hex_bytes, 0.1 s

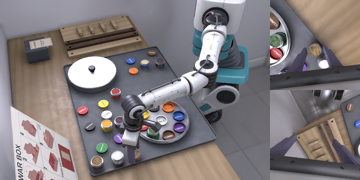R -31 730 1541, 0 100 0, -25 0 -97, 128. L -15 943 633, 0 100 0, -23 0 -97, 58. Base. Camera 983, -1 69 72, 100 1 0

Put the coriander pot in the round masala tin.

800800800800800800000800800800804807801DB6800800800
